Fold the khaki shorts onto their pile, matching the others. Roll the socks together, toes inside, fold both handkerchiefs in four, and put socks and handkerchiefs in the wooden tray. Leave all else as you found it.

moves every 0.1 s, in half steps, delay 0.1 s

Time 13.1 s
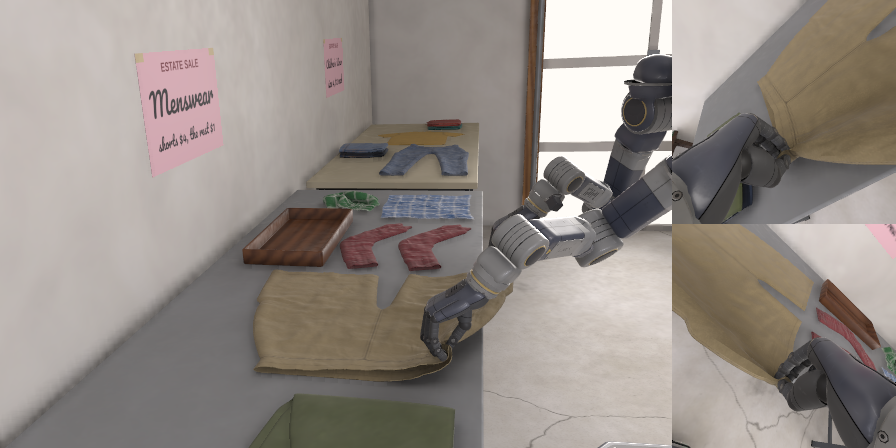C517 R594632587500600500403500524000t514548620i522557625m505558625r488552622l472553609e670616631 L541633491500600500597500476000t514451620i519439625m503443624r488446622l472444609e619601533

R542500491 L539500491e518508503
R542500491 L538498488e516508505
R540500492 L539498491e517510500
R536498492 L537500490e517512500
R533498492 L533500492
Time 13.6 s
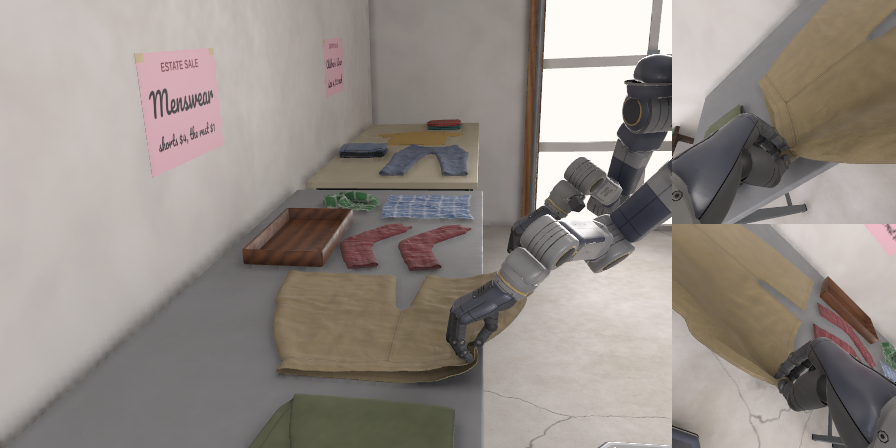C517 R605632584500600500403500524000t513548620i522557625m503558625r488552622l472553609e674613635 L551633489500600500597500476000t514451620i519439625m503443624r488446622l472444609e624604533

R525500493t508533479 L525500493
R515500496 L515498496
R508500499
L504500498
Rt508532478m501486493r500499500
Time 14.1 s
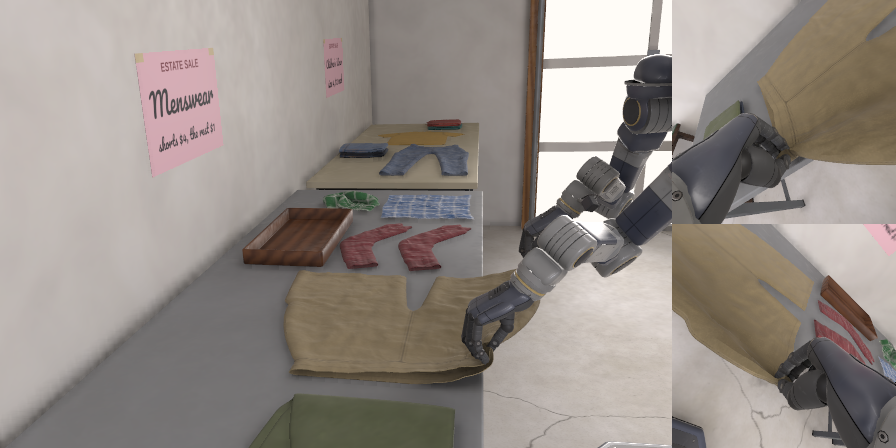C517 R610632583500600500403500524000t513548621i522557626m503558625r488552622l472553609e675612638 L557633487500600500597500476000t514451620i519439625m503443624r488446622l472444609e627606533

R503498500
L501498498
Ri498474487
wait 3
R500492500 L501496498
R500484500 L500494500
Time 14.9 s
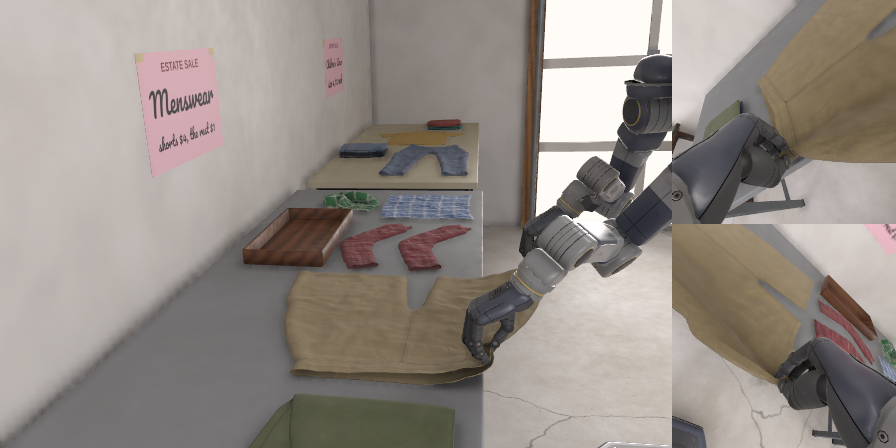C517 R610632583500600500403500524000t513549621i521557626m502558625r488551622l472553609e674612638 L557633487500600500597499476000t514451620i519439625m503443624r488446622l472444609e627606533

R497472500500500503500 L500490500
R492458501502500504500 L502486501
R489448502502500504500 L502484501
R486444502501500506500 L500482500
R482444504502500507500e468520446 L499480502
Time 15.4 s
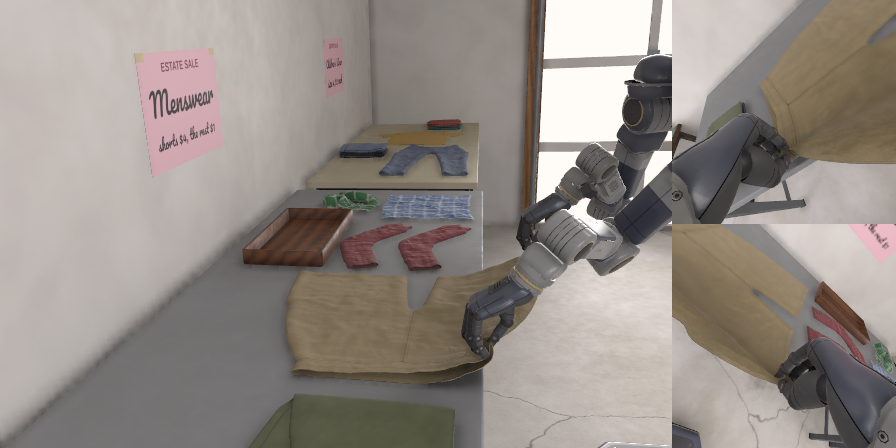C517 R608623583498600500403498524000t513549621i521557626m502558625r488551622l472553609e672616630 L557631488500600500597500476000t514451620i519439625m503443624r488446622l472444609e626605533

R481446506e444504471 L499482502
R482454504502500504500e436490495 L499484502
R482460504501500506500e442486504 L499486502
R483462503501500506500e464502468 L502488501
R486464499499500504500e489518427 L502490501
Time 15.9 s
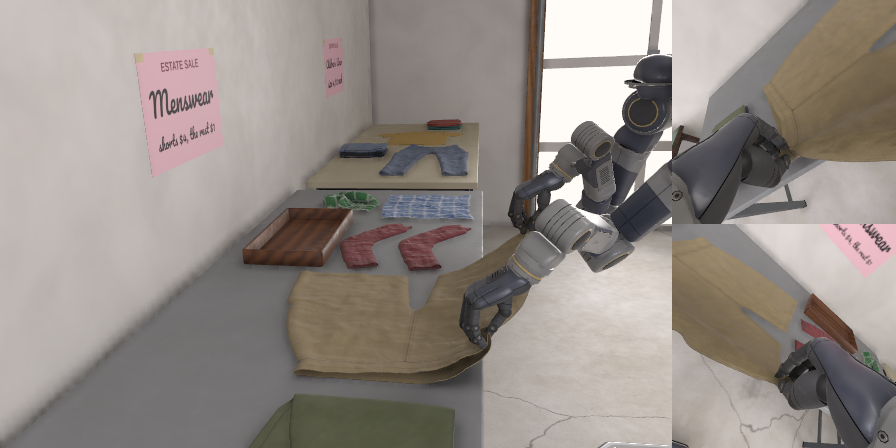C517 R603610584493600502403493523000t513549621i521557626m502558625r488551622l472553609e659617623 L556626488500600500597500476000t514451620i519439625m503443624r488446622l472444609e624603534

R490474500500500503500e506522415 L500490500
R489480504e505516422 L500492500
R489482504500502503500e500510433 L500492500
R489482504500502503500e496504442 L500492500
R486476505502500504500e488498439 L500490500
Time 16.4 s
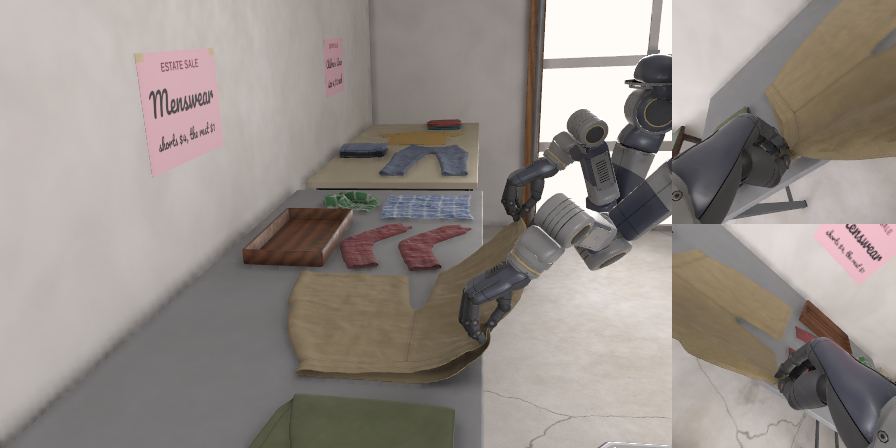C517 R598602585491600502403491523000t513549621i521557626m502558625r488551622l472553609e657621600 L555624488500600500597500476000t514451620i519439625m503443624r488446622l472444609e622602534

R478468506502500504500e474492434 L499488502
R474464505501502506500e465484437 L499486502
R467462508e458480446 L498484503
R461460509501500506500e450474460 L495482504
R457460511e448472476 L495482504
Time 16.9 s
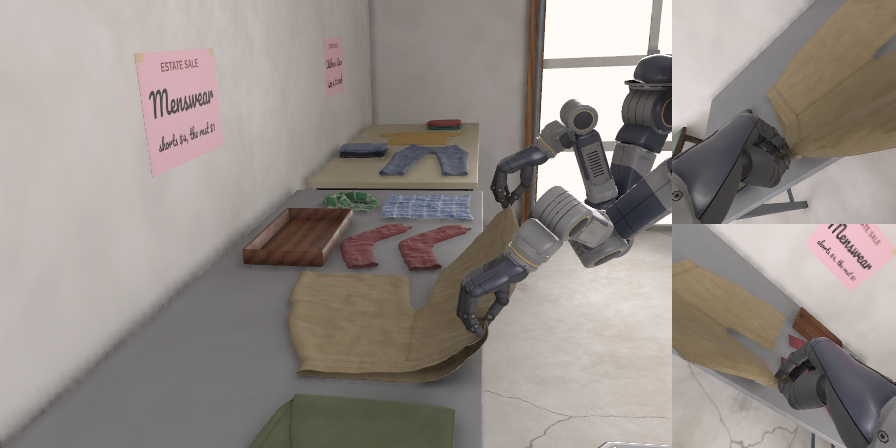C517 R591594587488599503404488524000t513549621i521557626m502558625r488551622l472553609e649618586 L555621489500600500597500476000t514451620i519439625m503443624r488446622l472444609e620601534

R454462511501500506500 L495482504
R458466509501500506500 L495484504
R466472509502500504500 L498486503
R475480507 L499490502
R485488504500500503500 L499492502
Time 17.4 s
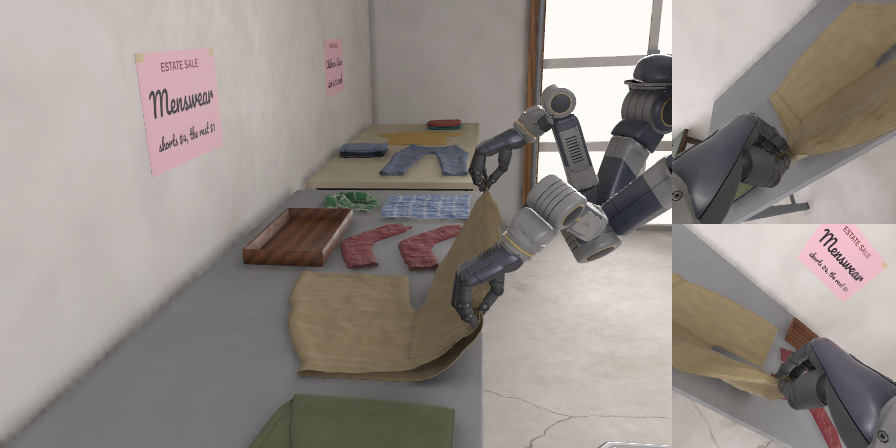C517 R579585589484599504404484523000t513549621i521557626m502558625r488551622l472553609e637611583 L553617490500600500597500476000t514451620i519439625m503443624r488446622l472444609e618599535

hold
R502496501
hold
hold
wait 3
B505500500
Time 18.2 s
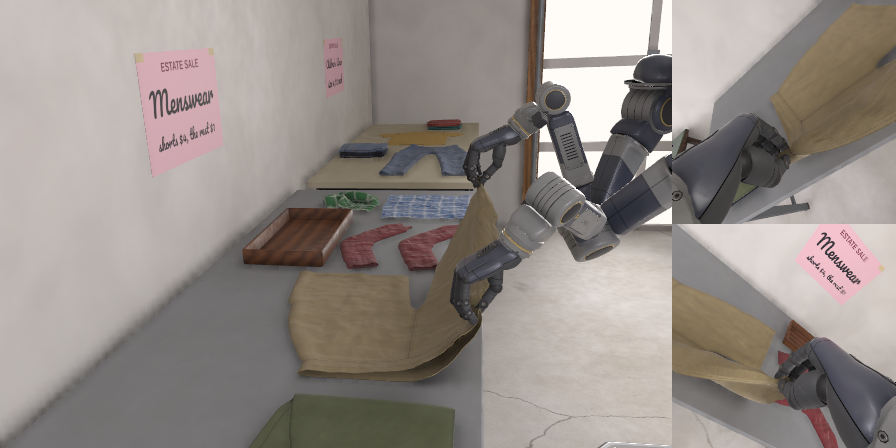C517 R577583590483599504404483523000t513549621i521557626m502558625r488551622l472553609e635609582 L552616490500600500597499476000t514451620i519439625m503443624r488446622l472444609e617598535

B514500500
B524500500
B533500500
B540500500
B546500501
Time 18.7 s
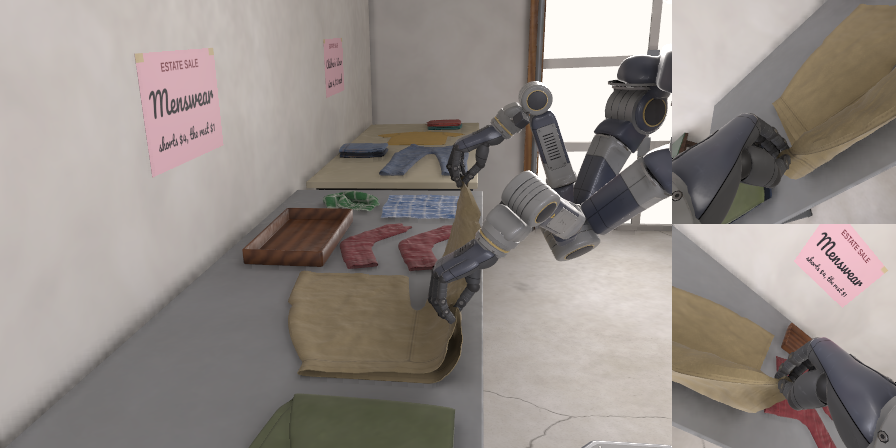C517 R565583592483598504404483523000t513549621i521557626m502558625r488551622l472553609e625609584 L541616492500600500597500476000t514451620i519439625m503444624r488446622l472444609e608598537

B550500501
B553500500
B554500500
B553500500
B550500501
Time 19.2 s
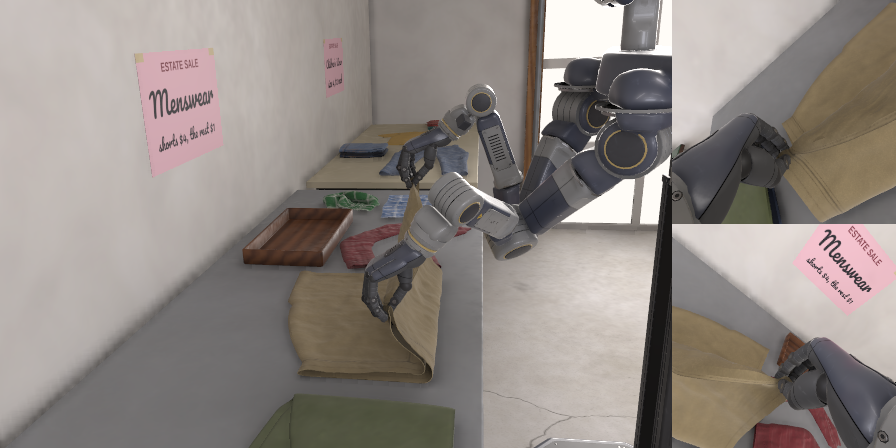C517 R536583597483599504404483523000t513549621i521557626m502558625r488551622l472553609e597609589 L512616497501600500597499476000t514451620i519439625m503444624r488446622l472444609e580598542

B546500501
B540500500
B533500500
B524500500
B515500500
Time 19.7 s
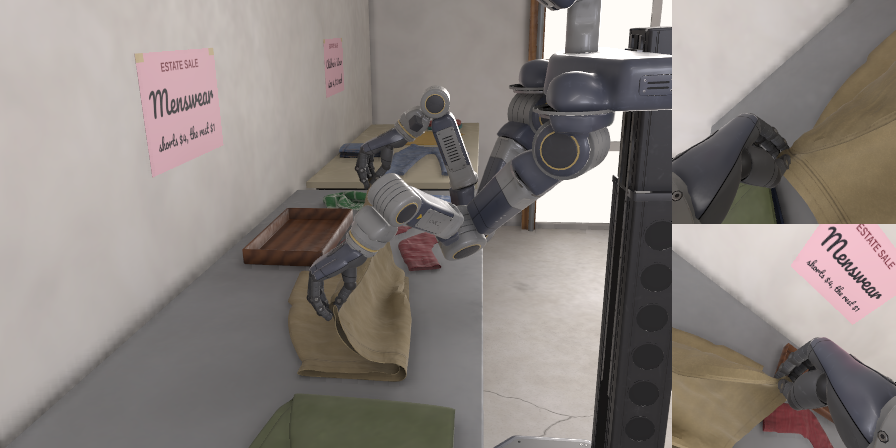C517 R514584601484599504404483522000t513549621i521557626m502558625r488551622l472553609e573609594 L490616501501600500597499477000t514451620i519439625m503444624r488446622l472444609e556598546

hold
hold
hold
hold
hold
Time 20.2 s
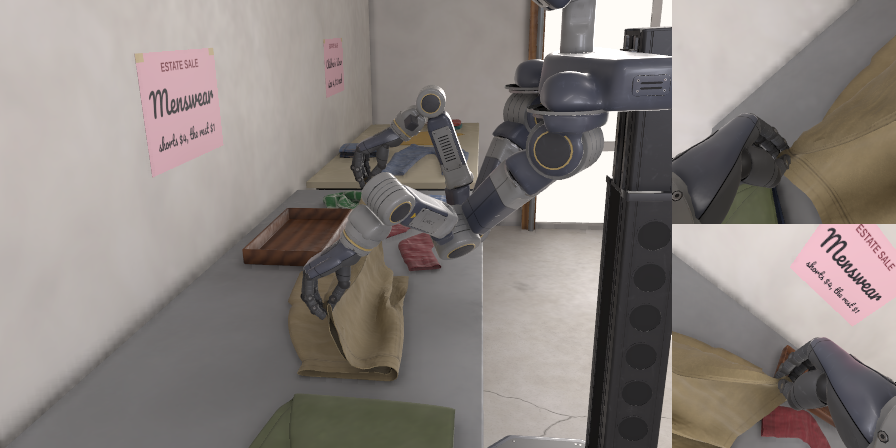C517 R513583602483598504404483522000t513549621i521557626m502558625r488551622l472553609e570609594 L488616501500600500597500477000t514451620i519439625m503444624r488446622l472444609e553598547

hold
hold
hold
hold
hold
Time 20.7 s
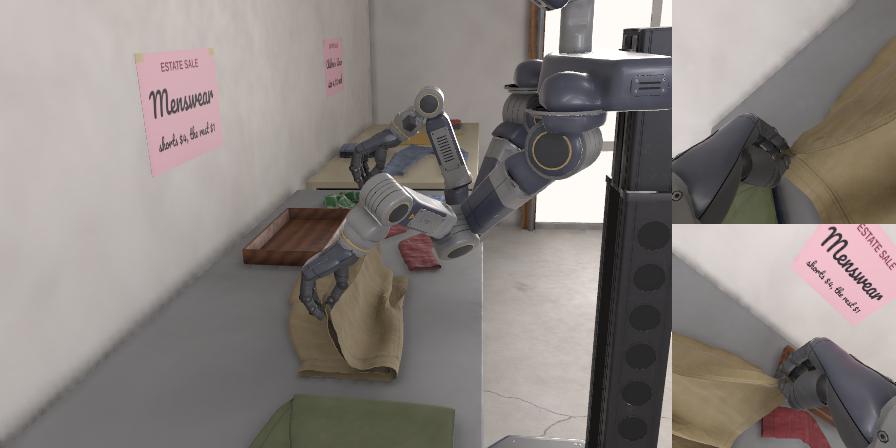C517 R512583602483599504404483522000t513549621i521557626m502558625r488551622l472553609e570609594 L488616502500600500597500477000t514451620i519439625m503444624r488446622l472444609e552598547

hold
hold
hold
R499502502 L502500501
R495508504 L500502500
R486516505 L497506500
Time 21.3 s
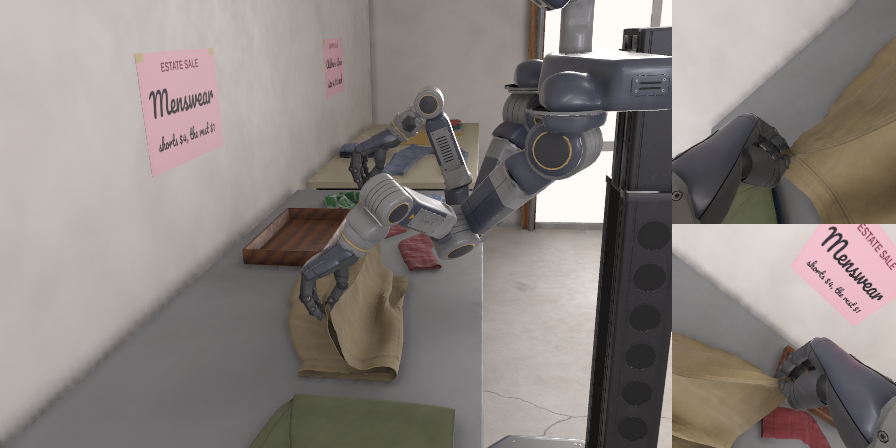C517 R511584602483599504404483522000t513549621i521557626m502558625r488551622l472553609e570610594 L487616502500600500597500477000t514451620i519439625m503444624r488446622l472444609e552598547

R480522507498500499500 L494510501
R474528508500500497500 L493512502
R470534510 L493514502
R470536510498502499500 L493514502
R471536509 L492514501
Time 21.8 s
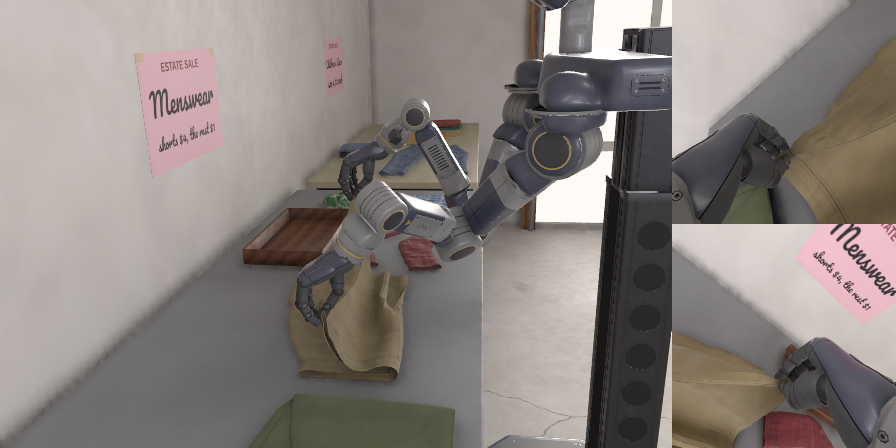C517 R503593604486599503404485523000t513549621i521557626m502558625r488551622l472553609e574613597 L485620502501600500597499477000t514451620i519439625m503444624r488446622l472444609e554600546

R471534509500500500500 L492514501
R472534511500500497500 L492514501
R472536511 L492514504
R471536509 L493514502
R471536509498500499500 L493514502
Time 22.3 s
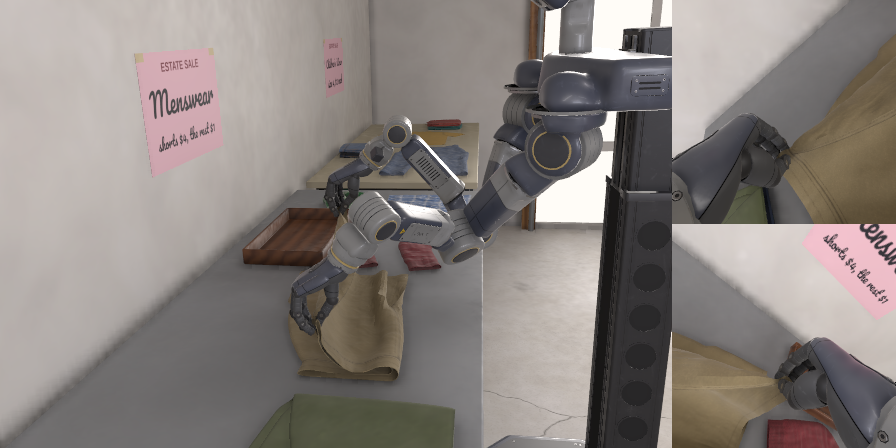C517 R495602607488599503404487523000t513549621i521557626m502558625r488551622l472553609e576614599 L482624503501600500597499476000t514451620i519439625m503444624r488446622l472444609e554600546

R471536509500500497500 L493516502
R471534509 L492516501
R471534509500500497500 L492514501
R472536511 L493514502
R472536511500500497500 L493514502
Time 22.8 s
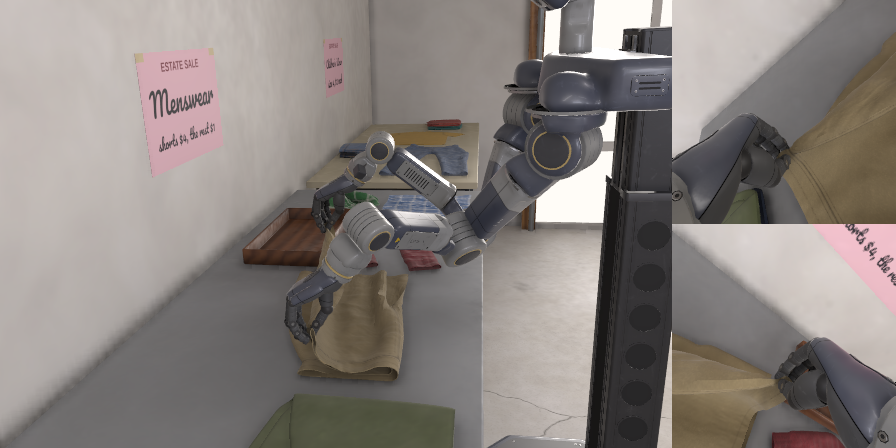C517 R487613609491600502403491523000t513549621i521557626m502558625r488551622l472553609e576614600 L480629503501600500597499477000t514451620i519439625m503444624r488446622l472444609e555602545

R473536510 L493514502e499498502
R471536509498500499500 L494514501e499498502
R471536509500500497500 L493516502
R474538508500502497500 L494516501
R477540508500502497500 L497516500
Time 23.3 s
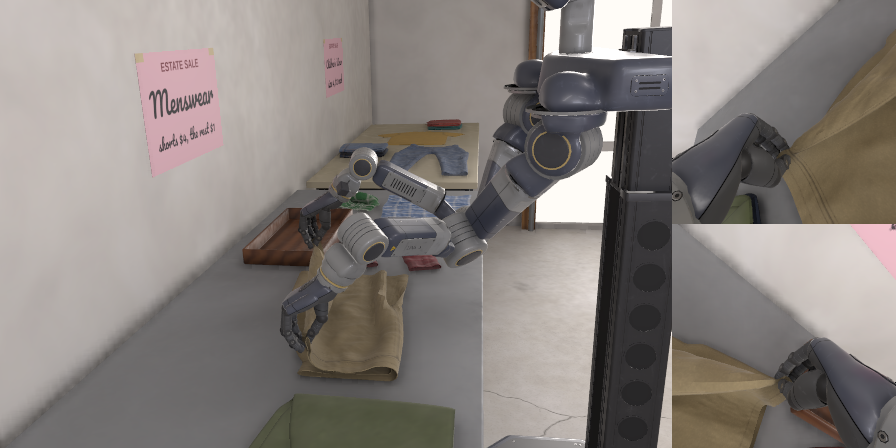C517 R478624612494600502403494523000t513549621i521557626m502558625r488551622l472553609e574613601 L477634504500600500597499477000t514451620i519439625m503444624r488446622l472444609e556602545

R480540507500500497500 L497516500
R480540507498500496500 L497516500
R481542506498500496500 L499516502
R484538505500500497500 L499516502
R489532504500500497500 L500514500i501527488
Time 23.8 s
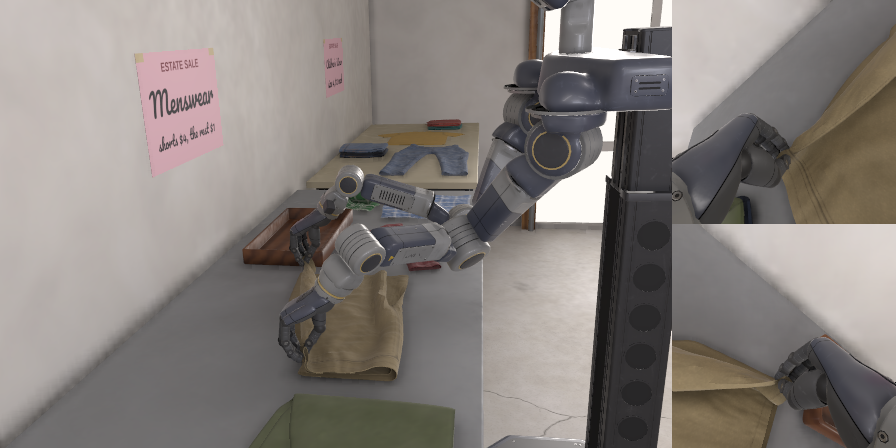C517 R472636614498600500403498524000t513549621i521557626m502558625r488551622l472553609e572612602 L476638504500600500597500477000t514451620i519439625m503444624r488446622l472444609e557603544

R493522502500500497500 L503508500
R497514500 L503504500
R502506501
Lt506470480
hold
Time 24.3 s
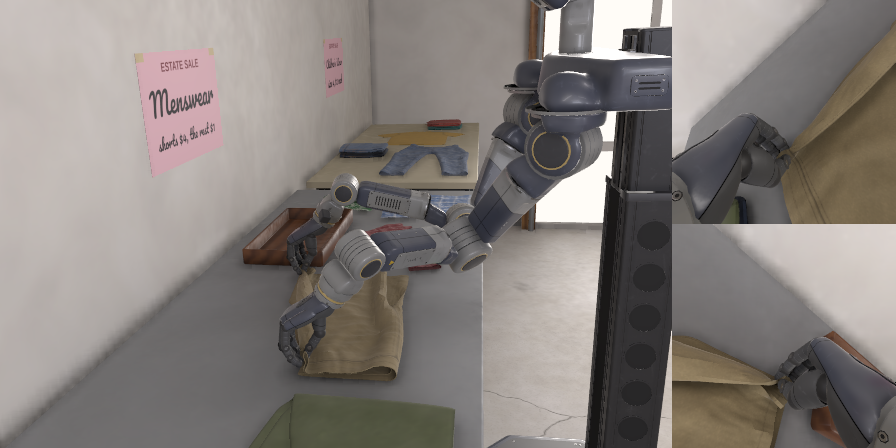C517 R470641614500600500403500524000t513549621i521557626m502558625r488551622l472553609e571611602 L476640504500600500597500477000t515451620i519439625m503444624r488446622l472444609e558604544

hold
R500498500500500497500 L500498500
R499498502 L500498500500500497500
R496498502499500494500 L499498502497500490500
R495498504497500490500 L497496500496500485500
R492496504497500488500 L497496500496500482500
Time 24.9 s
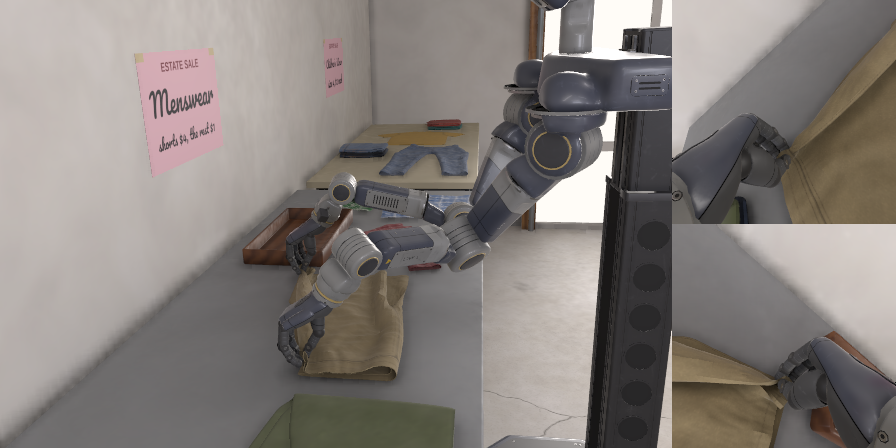C517 R470640614503600499403503524000t513549621i521557626m502558625r488551622l472553609e569610603 L476640504504600499597496477000t515451620i519439625m503444624r488446622l472444609e556603543

R492496504497500488500 L497496500496500482500e468476499
R492494504497500488500 L494496501496500482500
R492494504498500486500 L494496501494500481500
R490496503498500486500 L497496500494500481500
R490496503497500488500 L497496500495500479500
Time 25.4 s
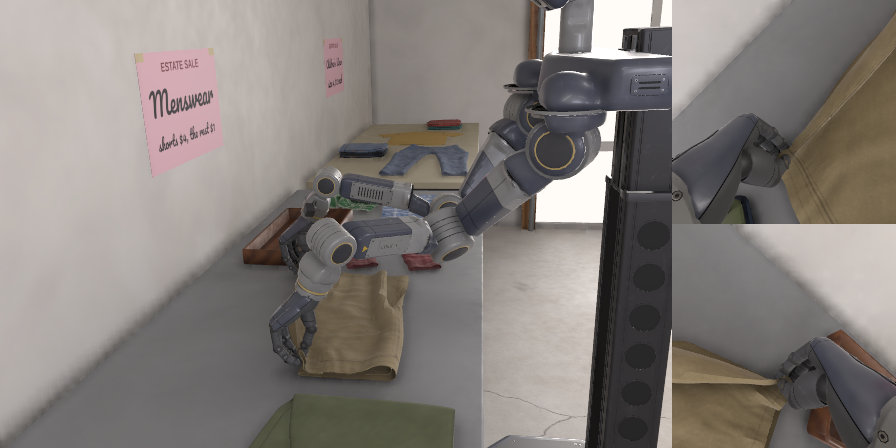C517 R467640615515599496404516523000t513549620i521557626m502558625r488551622l472553609e560603603 L475640504522597495595477477000t515451620i519438625m503444624r488446622l472444609e548598543

R491494506497500488500 L497496500495500479500
R491496506497500488500 L496496499494500481500r500501500
R492496504497500488500 L496496499496500482500
R492494504498500486500 L497496500496500482500
R494494505497500488500 L497496500495500484500
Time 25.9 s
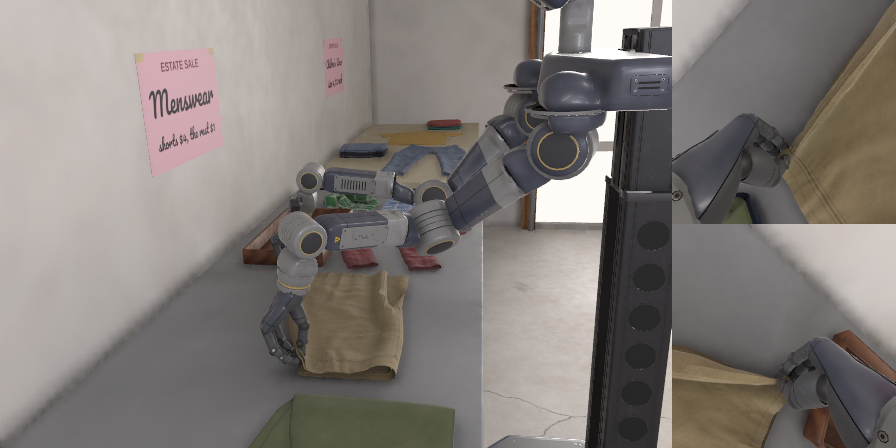C517 R465639616529595493407530522000t513549620i521557626m502558625r488551622l472553609e550592606 L474639504542590490588457479000t515451620i519438625m503443624r488447622l472444609e539591539

R494496505497500490500 L497498500496500485500
R498498503499500494500 L498498499498500489500
R499496504500500497500 L501498498498500493500
hold
hold
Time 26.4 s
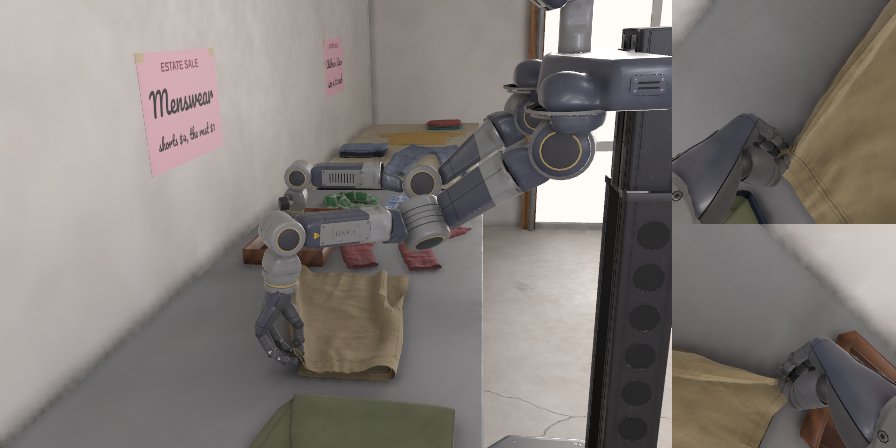C517 R463638616536593491410537521000t513549620i521557626m502558625r488551622l472553609e546586608 L473638504552585488582447480000t515451620i519438625m503443624r488447622l472444609e536589536

hold
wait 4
Rt508531479i498474488m503487494 Lt506473483i500526489m502509496
Rt506521488i498481492m503490496r500502500l500502500 Lt504479489i501522492m502507497
Rt503500499i499494497m502498498r500507500l500507500 Lt503483491i499519493m501506497
Rt502486504i501502500m501502500r500509500l500507500 Lt500491496i496514495m500504498r500498500l500498500
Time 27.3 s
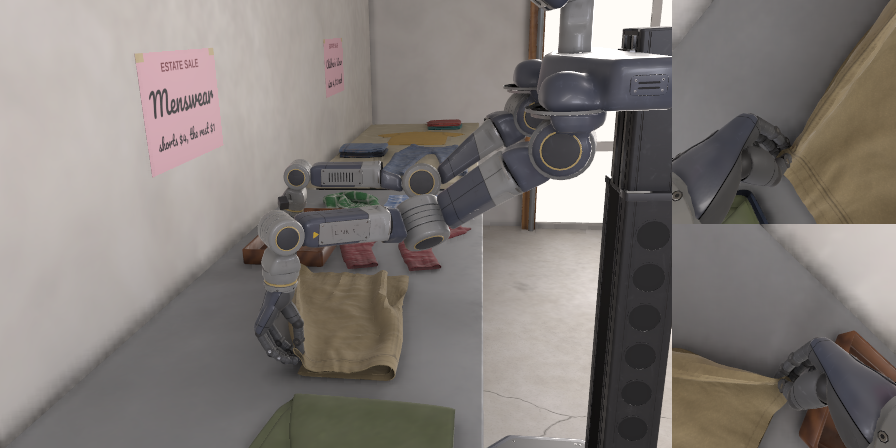C517 R463638616536593491410538521000t513549621i520557626m503558625r488551622l472553609e546586608 L473638504552585487582447480000t517451620i524439626m504443624r488447622l472444609e536589536

Rt504485504i502502500l500507500 Lt499505502i497506498m499500500r500495500l500495500
Rt503486503i501503500m500502500 Lt499515504i498502499m500497500r500493500l500494500
R504500498t501494501i500502500m500501500 Lt499516504m500497500
R504500498t500499500 Lt499513503m500498501
Rt499499500i500502500m500503500r500503500l501503500 Lt499508501i500497500m500497501r500496500l500496500
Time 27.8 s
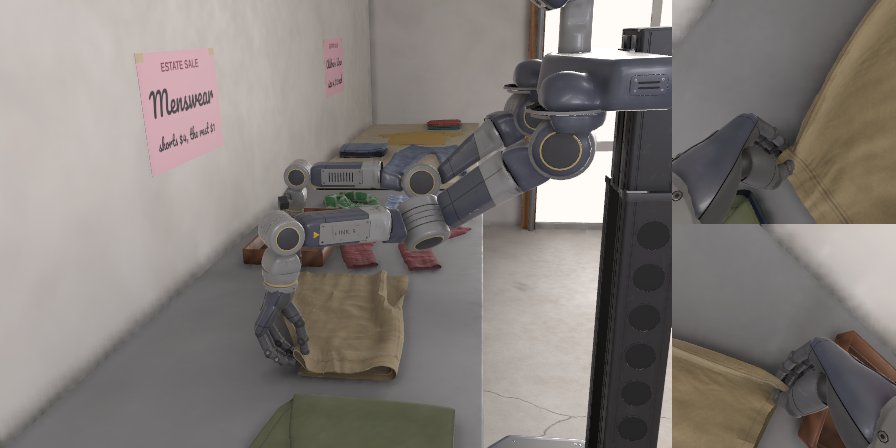C517 R463638617536593491410537521014t516532624i521560625m504560625r488560622l472562609e546586608 L473638504552585487582447480010t515465624i521441625m504440625r488440622l472438609e536589536

Lt500503500
Ri500502500
Lt500499500
Rt500497500i500503500m500503500r500503500l500503500 Lt500502500i500497500m500497500r500497500l500497500
R503498500502500501500 L500500500500500503500
R500500500502500504500t500496500i500504500m500504500r500505500l500504500 L500500500502500504500t500504500i500495500m500495500r500496500l500496500
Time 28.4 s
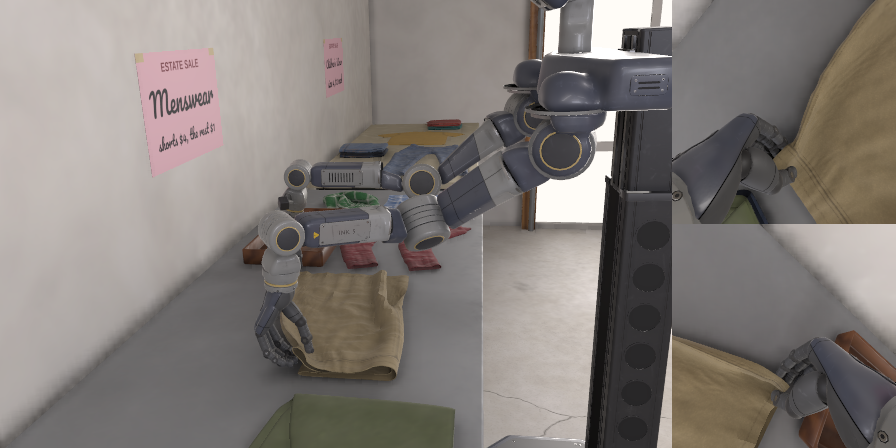C517 R463638616536593491410537521018t515530624i521563625m504564625r488563622l473566609e546586608 L473638504552585487582447480018t515470624i521437625m504437626r488436622l472434609e536589536

R499500502501500508500t500497500i500504500m500503500l500503500 L499500502502500507500t500504500l500497500
R497500500502500511500t500496500i500504500m500504500r500504500l500504500 L496500502502500511500t500504500i500496500m500496500r500496500l500496500
R494500501503500512500t500496500i500504500m500504500r500504500l500504500 L493500502504500515500t500504500i500496500m500496500r500496500l500496500
R493500502504500515500t500496500i500504500m500504500r500504500l500504500 L493500502504500515500t500504500i500496500m500496500r500496500l500496500
R490498503504500518500t500497500 L492498501504500515500
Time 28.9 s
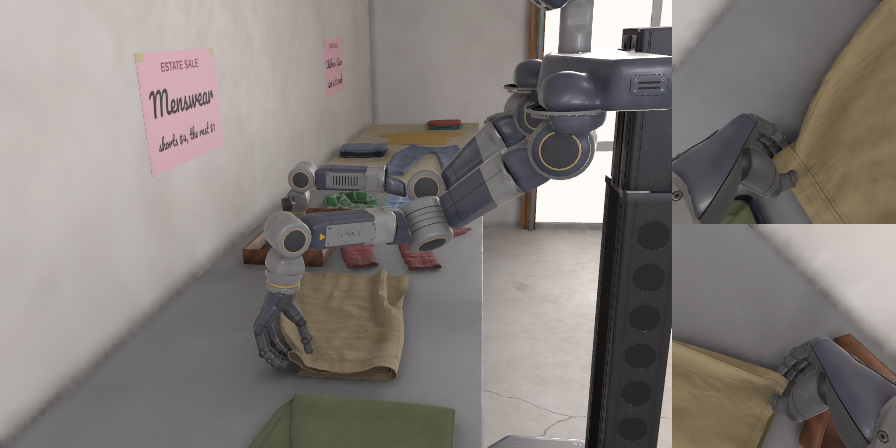C517 R462639617529595493407530522030t515525624i521569625m504570625r488570622l473572609e549590607 L471639505544589489587455479030t515476624i521431625m504430626r488430622l472428609e538591537

R489498502505500516500i500501500 L488496503504500515500e504500508
R484496501504500515500 L485496504504500515500e504498508
R483494503503500517500 L485494504505500516500
R486494502503502517500 L486494505504500515500
R490492500504500515500 L488494506504500515500
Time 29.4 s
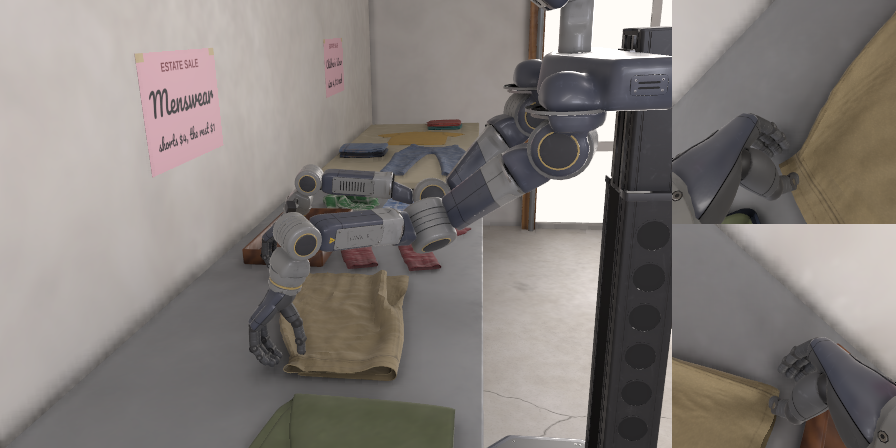C517 R457639618513599497404514523035t515522624i521572625m504572625r488573622l473574609e552595606 L467638506530595493592469477035t515478624i521428625m504428626r488428622l472426609e540591539

R496488499504496515500 L489492504504502515500
R500486497502494514500 L493490502504504515500
R502480497502494511500 L494486505503508512500
R504476495502494507500 L494482505503510512500
R504474495501494506500 L495478506504510511500
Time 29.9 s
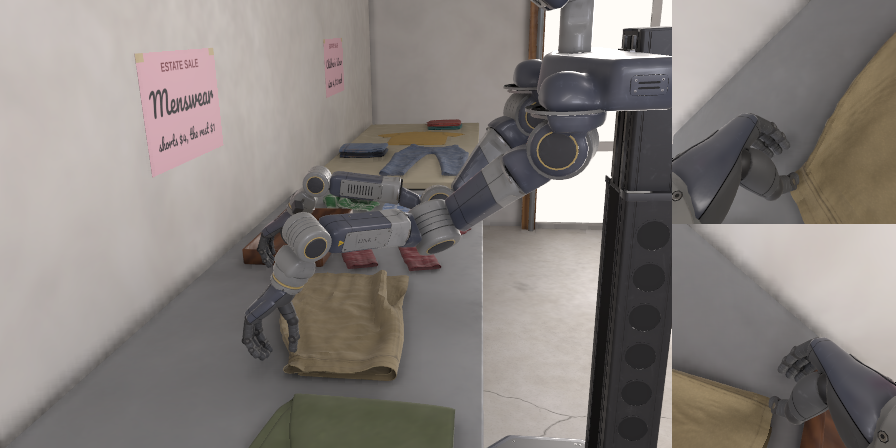C517 R454635617500600500402500520035t515522624i521572625m504572625r488573622l473574609e556600605 L463636507517598496595482473036t515478624i521428625m504428626r488427622l472426609e542593541

R504474495501494506500 L498478506503510510500
R504476498499494504500 L498476506503510510500
R504474498500494503500 L500476507502508507500
R504474498500496503500 L500476507502508507500
R504474495500496503500 L501476506502508507500e494490505
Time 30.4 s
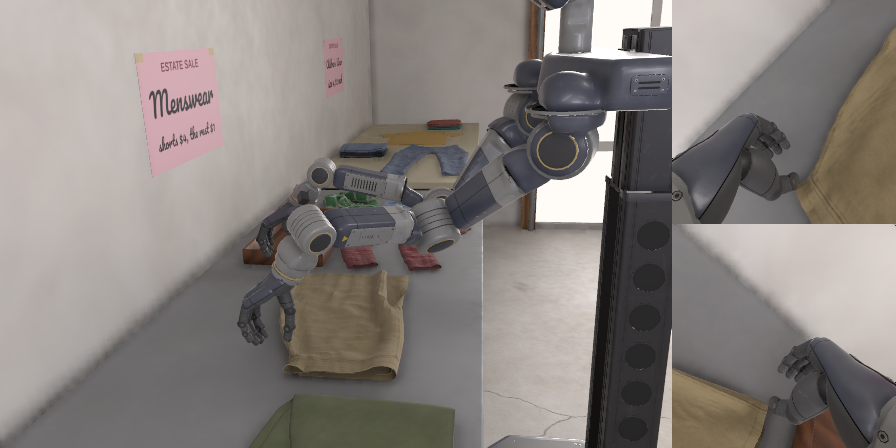C517 R455628616496600500401496514035t515522624i521572625m504572625r488573622l473574609e557601605 L461630509508600497593492464036t515478624i521428625m504428626r488427622l472426609e542592541

R504474495501496506500 L502476504502506507500
R505474496 L504476505502506507500
R505478496500496503500 L504478505502506504500
R504480498e495494494 L502482504502504504500
R503486500 L500486503502502504500
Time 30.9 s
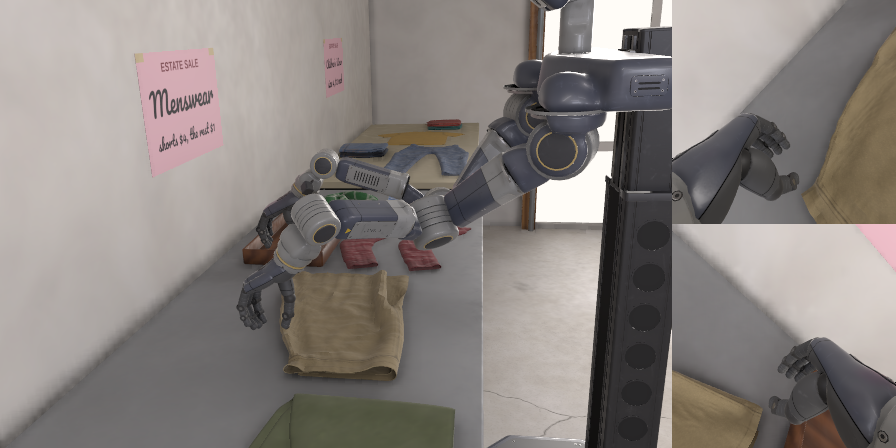C517 R455621615492600501401492510035t515522624i521572625m504572625r488573622l473574609e557601604 L461624511501600499591499458036t515478624i521428625m504428626r488427622l472426609e541591542

R503492500 L502492501
R503496500 L503496500500502500500
hold
hold
R503498500500498500500t500499500i500501500l500501500 L502498501
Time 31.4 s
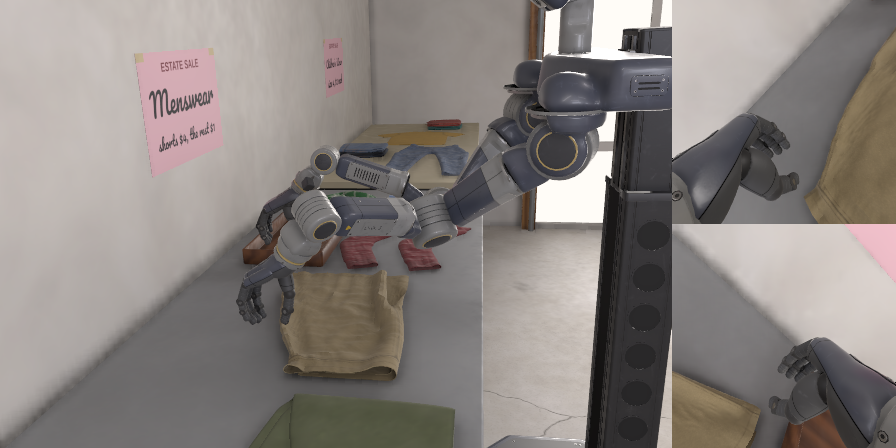C517 R455620615492600501401492510035t515522624i521572625m504572625r488573622l473574609e557600604 L461622511500600500590500456036t515478624i521428625m504428626r488427622l472426609e541590542

R508498499500496500500t500497500i500503500m500503500r500503500l500503500 L502498504500502500500t500503500i500497500m500497500r500497500l500497500
R515496496500494500500t500496500i500504500m500504500r500504500l500504500 L504496505500506500500t500504500i500496500m500496500r500496500l500496500
R529492491500488500500t500495500i500505500m500505500r500505500l500505500 L503494510500512500500t500505500i500495500m500495500r500495500l500495500
R541488485501480498500 L502492514500516500500
R547488480501476496500t500495500i500505500m500505500r500505500l500505500 L503490517500520500500t501505500i500495500m500495500r500495500l500495500
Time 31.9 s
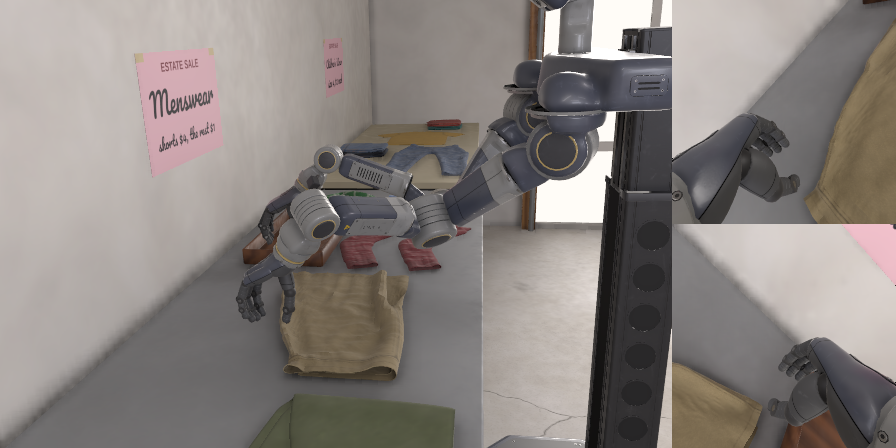C517 R458619614492600500400492504043t515518624i521576625m504576625r488577622l473579609e559602604 L461622512500600500588500452043t514482624i521424625m504424626r488424622l472422609e540590542

R552488476501474496500i500503500m500503500r500503500l500503500 L503490520500524500500i500497500m500497500r500497500l501497500
R553490475501474496500t500494500i500505500m500505500r500506500l500505500 L503492522500526500500t500506500i500494500m500495500r500494500l501494500
R552490474501474496500t500497500i500503500m500503500r500503500l500503500 L504492525502526501500t500503500i500497500m500497500r500497500l500497500
R550490472501472496500t500494500i500506500m500506500r500506500l501503500 L504492525502524501500t500506500i500494500m500494500r500494500l500497500
R550492472499472494500t501497500i500503500m500503500r500503500l500503500 L505494526500524500500t500503500i500497500m500497500r500497500l500498500e493488500
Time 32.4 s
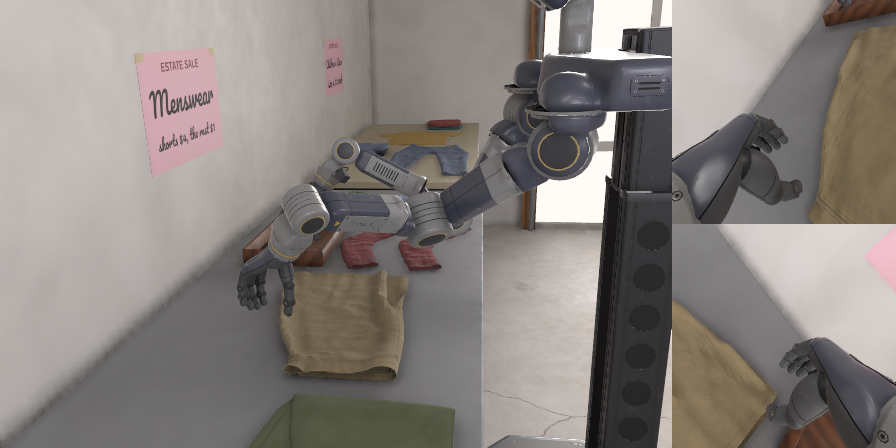C517 R472616607495600500402495480056t514511624i521582625m504582625r488583622l472586609e564607604 L461620518500600500575500433056t515489624i521417625m504418626r488417622l473414609e538589540

R549494471499472494500t501494500i500506500m500506500r500506500l501503500 L505494526500524500500t500506500i500495500m500494500r500494500l501497500e492488501
R547496470501472496500m500504500l500503499 L507496528500526500500r500496500e493492500
R545498469501474496500l500503499 L507496528500526500500i500497500l500497499
R545498469500474497500 L507496528500524500500
R545498466498472499500 L509498529500524500500
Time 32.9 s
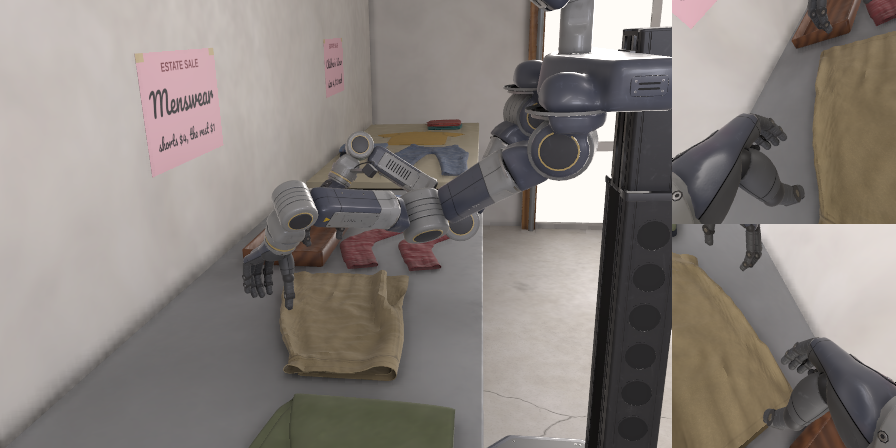C517 R485615599499600500411499455069t515505624i521589626m504589625r488590622l473589609e568610604 L463619526500600500556500417069t515495624i521411625m504411626r488410622l473411609e536586540

R545500466498472499500 L507500530502524501500
R543502465498474499500 L509500532502524501500
R541504461500474500500 L511500533502524501500
R541504458499472502500 L512500534501526498500
R541504458497472500500 L512502534501526498500
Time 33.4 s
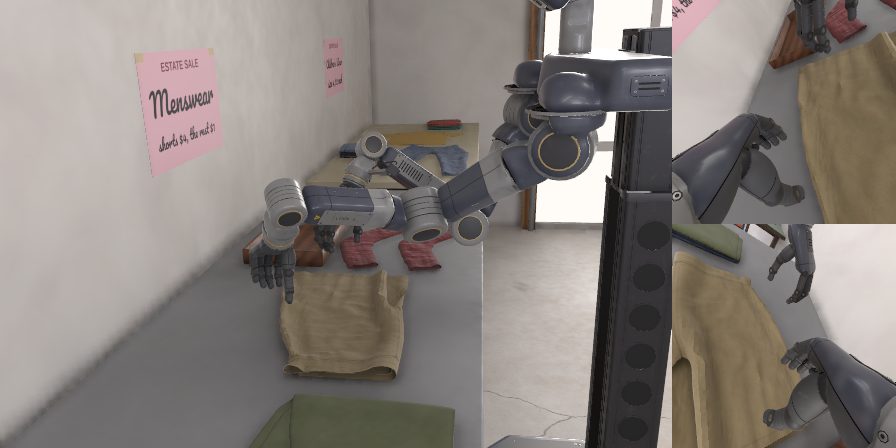C517 R498616588499600500428499431070t515505624i521590625m504589625r488590622l472592608e574614603 L465619535500600501533501406070t515495624i521411625m504410626r488410622l473409608e536586540

R539506457498474499500 L511504536502524501500
R536508455500474500500 L512504538502524501500
R534510453499472502500 L513504539502524501500
R533510452499472502500 L515504541502524501500
R530510453498474499500 L514506542500526500500e498490506
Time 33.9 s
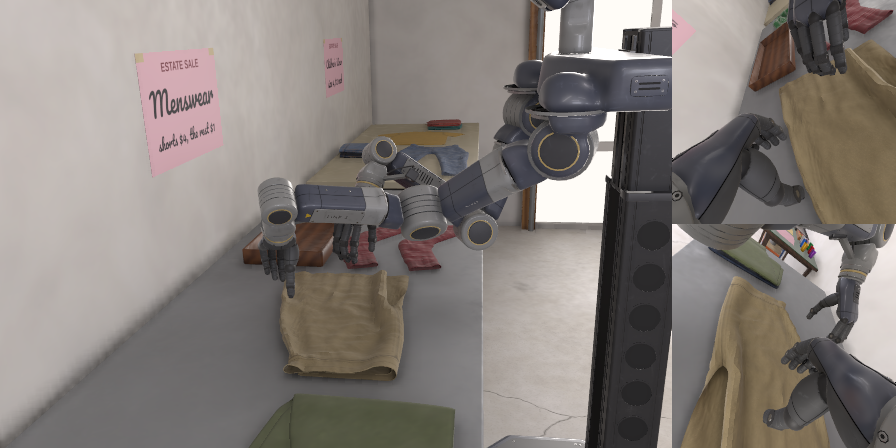C517 R508618575499600498449498414070t515505624i521590625m504589625r488590622l472592608e579616602 L468620546500600502509502400070t515495624i521411625m504410626r488410622l473409608e536585542

R528512449498474499500 L511508543500526500500e495486506
R526522445500474500500 L511514546503524500500
R523530442500476500500 L512518548503522500500
R516532447499480502500 L511522546500520500500
R512530457499484502500 L510526537499516502500
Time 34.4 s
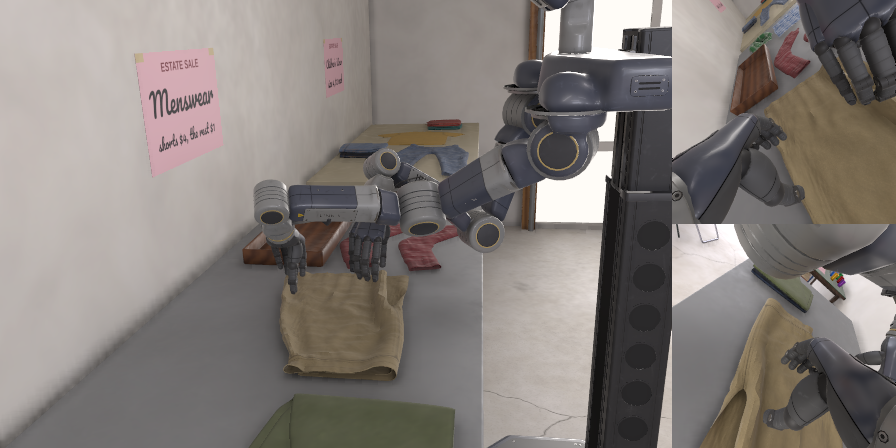C517 R515623561500600498469498405070t515505624i521590625m504589625r488590622l472592608e580617600 L470624557501600503488503401070t515495624i521411625m504410626r488410622l473409608e536584543

R510522470500490500500 L508520526502510501500
R506512482500494500500 L505512516502506501500
R503504492 L502504507
R502500497
L503498500500500500500
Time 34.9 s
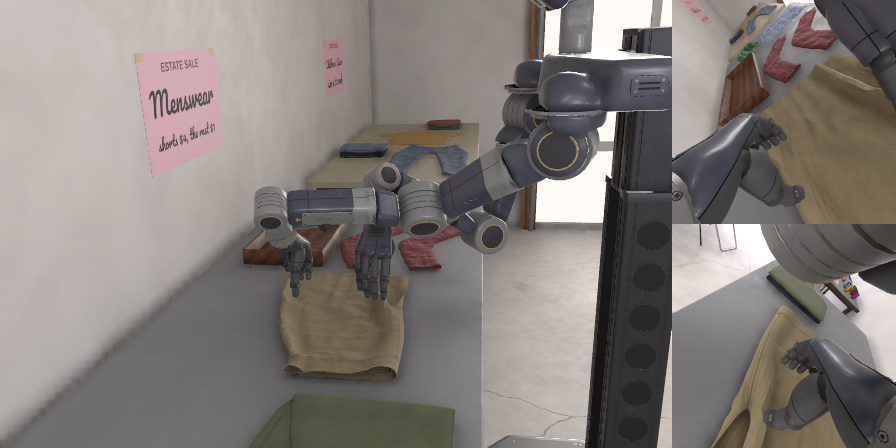C517 R516629554499600498478498402070t515505624i521590625m504589625r488590622l472592608e582617600 L472629564500600503478503402070t515495624i521411625m504410626r488410622l473409608e537584543

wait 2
R499500502 L503502500
R497504500 L503504500
R494510501 L503510500
R493516502 L503516500
R492520501 L503522500
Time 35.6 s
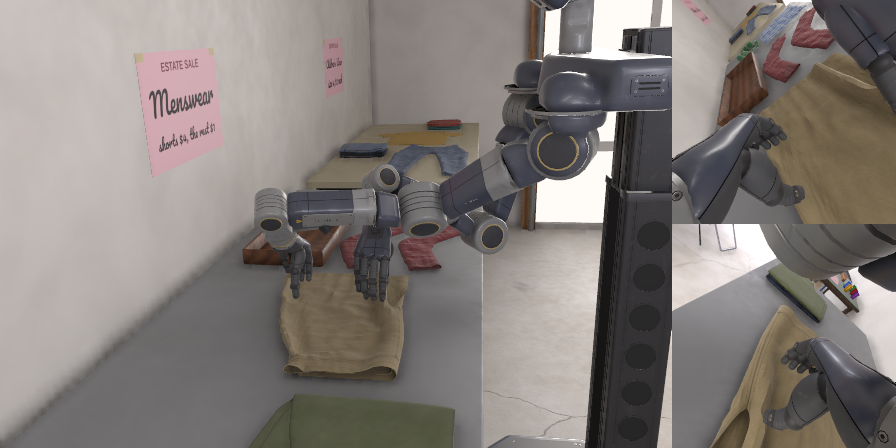C517 R515630554499600498478498402070t515505624i521590625m504589625r488590622l472592608e582617600 L472630564500600503478503402070t515495624i521411625m504410626r488410622l473409608e537584543

R492522501 L504524498
R494524501 L504524498
R497526500 L503524500
R500526500 L503524500
R502526501 L503524500
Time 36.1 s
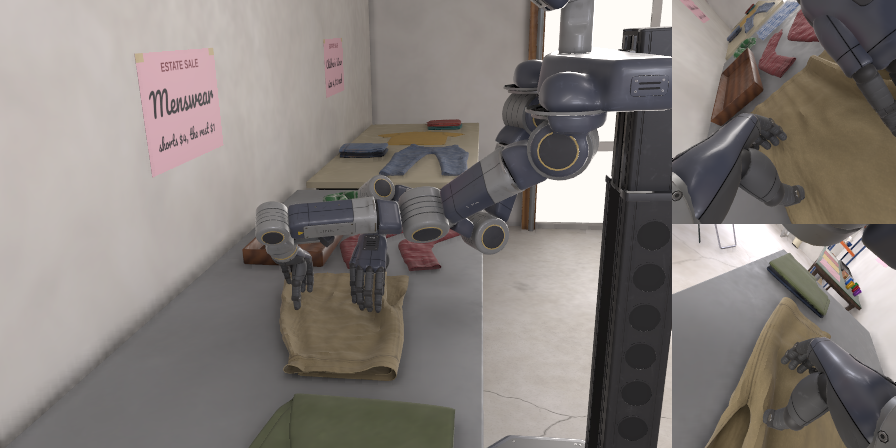C517 R513637554499600498478498402070t515505624i521590625m504589625r488590622l472592608e583617600 L472637564501600503478503402070t515495624i521411625m504410626r488410622l473409608e537587542

R503524500 L503522500
R503520500 L503518500
R501512498 L501512498
R501508498 L503508500
hold
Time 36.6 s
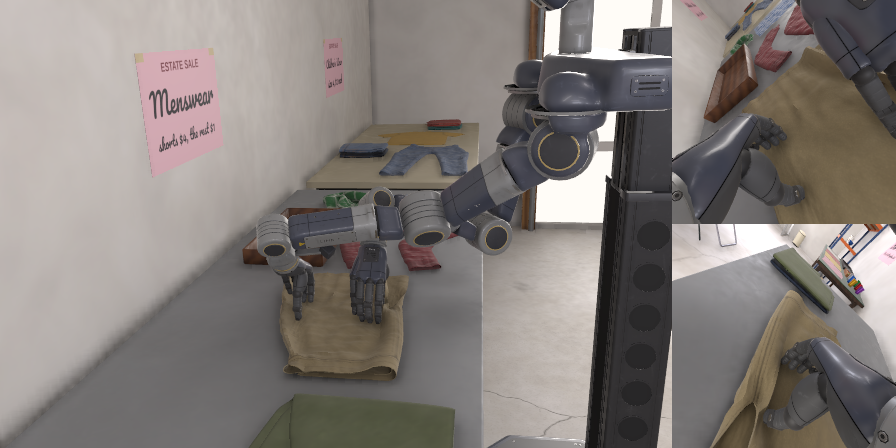C517 R513643554499600498478498402070t515505624i521590625m504589625r488590622l472592608e585618601 L472643563501600503478503402070t515495624i521411625m504410626r488410622l473409608e537588540

hold
hold
R502502501 L500500500
R502504501t499500500 L500502500
R502506501 L503504500t500501500
L503506500
